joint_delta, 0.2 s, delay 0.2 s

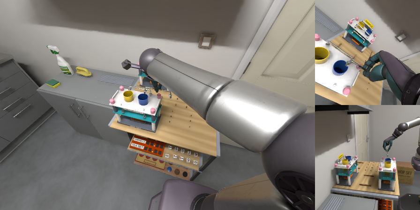R joints -44 8 2 93 -33 54 58, 449 304 1127, 3 0 -100, 100 5 3, 2, tips 15 38 125, 24 56 125, 6 56 126, -10 43 56, -22 42 51. Torso joints 633. Base. Camera 16 177 1517, 64 19 -75, 28 -96 0

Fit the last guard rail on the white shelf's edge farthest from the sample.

R381588547418429608686498t501512496i499494498m499494497r500500500l500500500
